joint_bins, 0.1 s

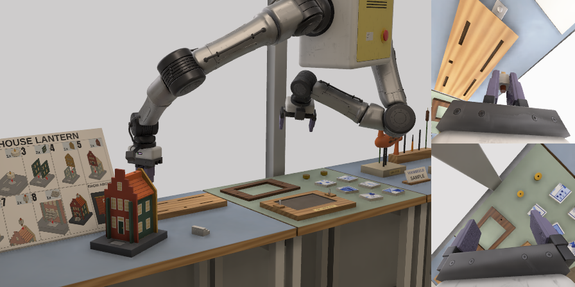R joints -27 -6 -32 138 -47 -101 66, 239 -132 214, 33 -34 -88, -81 -57 -8, 94. L joints 50 55 -86 83 69 -59 130, 472 400 96, 0 0 -100, 99 12 0, 17. Torso joints 498. Base. Camera -812 1818 582, 57 -80 -19, -81 -58 0

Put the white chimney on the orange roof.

128 128 128 128 128 128 128 255 129 139 130 137 131 126 125 0 128 128 128 128
